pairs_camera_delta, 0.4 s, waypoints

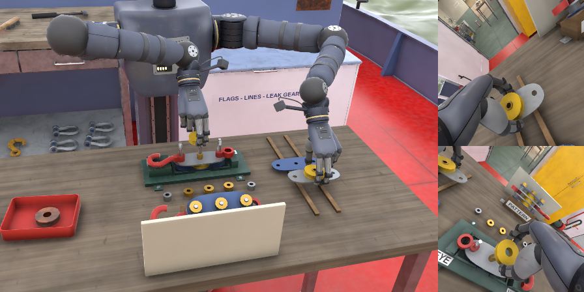R -56 -28 1191, -4 84 54, 26 53 -81, 48, tips 16 15 124, 24 78 126, 6 78 125, -10 42 56, -22 41 51. L 256 74 1163, -4 85 52, -25 -51 82, 54, tips 15 -11 125, 24 -80 125, 6 -80 125, -10 -43 56, -22 -42 51. Base. Camera 734, 4 -84 -54

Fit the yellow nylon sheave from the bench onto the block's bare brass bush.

R: position x=+2 y=+28 z=+26 grip=-15 thumb thumb_x=+2 thumb_y=+21 thumb_z=-4 index index_x=-1 index_y=-11 index_z=-1 middle middle_x=+0 middle_y=-11 middle_z=-2 ring ring_x=+0 ring_y=+0 ring_z=+0 little little_x=+1 little_y=-1 little_z=+1 | L: position x=+0 y=-1 z=-1 grip=-15 thumb thumb_x=+2 thumb_y=-30 thumb_z=-6 index index_x=-1 index_y=+16 index_z=-2 middle middle_x=-1 middle_y=+15 middle_z=-3 ring ring_x=+0 ring_y=+1 ring_z=+0 little little_x=+0 little_y=+0 little_z=+0 | base forward=+0 left=+0 turn_left=+0.0
